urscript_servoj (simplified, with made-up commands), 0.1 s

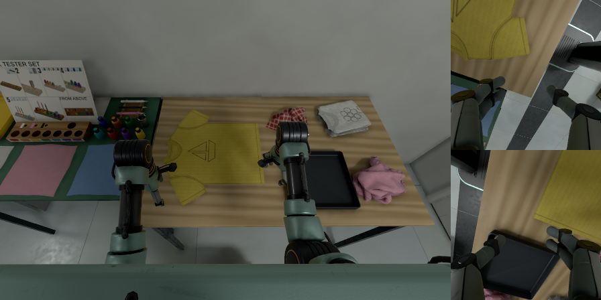R joints 10 -10 92 -10 -102 -25, 471 -180 947, 0 0 -100, 91 42 0, 67, tips 0 -43 145, 12 41 147, -12 41 147. L joints -3 -5 113 -5 -110 17, 391 220 975, 0 0 -100, -94 -33 0, 67, tips 0 43 145, 12 -42 147, -12 -42 147. Torso joints 901. Base. Head 0 57. Camera 123 0 1648, 54 0 -84, 0 -100 0
right: servoj([0.1752, -0.1716, 1.6086, -0.1747, -1.7818, -0.4350])
right: rq_move(120)
right: set_thumb([0.000, -0.043, 0.145])
right: set_index([0.012, 0.041, 0.147])
right: set_middle([-0.012, 0.041, 0.147])
left: servoj([-0.0526, -0.0809, 1.9761, -0.0870, -1.9237, 0.3002])
left: rq_move(119)
left: set_thumb([0.000, 0.043, 0.145])
left: set_index([0.012, -0.042, 0.147])
left: set_middle([-0.012, -0.042, 0.147])
set_torso([0.901])
set_base([0.000, 0.000, 0.0000])
set_head([-0.0013, 1.0018])

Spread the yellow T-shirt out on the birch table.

right: servoj([0.1809, -0.1715, 1.5886, -0.1740, -1.7686, -0.4141])
right: rq_move(119)
right: set_thumb([0.000, -0.042, 0.145])
left: servoj([-0.0512, -0.0833, 1.9585, -0.0845, -1.9083, 0.2892])
left: rq_move(118)
left: set_thumb([0.000, 0.043, 0.146])
set_base([0.000, 0.000, 0.0001])
